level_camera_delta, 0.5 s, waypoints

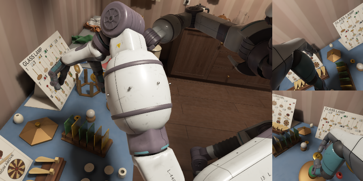R 1 542 779, -3 92 -38, -100 -4 -2, 14, tips 25 33 134, 26 80 136, 9 56 79. L -126 369 469, 0 100 0, 100 0 -6, 119, tips 22 14 152, 30 -130 154, 6 -130 154. Base. Camera 1481, 8 61 79, 99 -14 0

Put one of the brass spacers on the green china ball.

R500586500500500500486t501516493i503483492m500500500 L500500500 B500500500
